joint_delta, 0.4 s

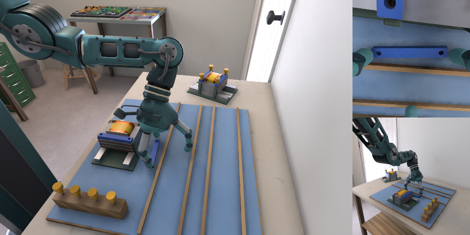R joints -15 32 53 -32 -104 -54, 527 63 39, 9 2 -100, 36 93 5, 106, tips 0 -62 152, 53 31 153, -53 31 152. Torso joints 767. Base. Camera 665 -288 455, -21 74 -64, 97 25 -3

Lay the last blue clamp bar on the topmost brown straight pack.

R500503484502511507500t500500500i500500500m500500500
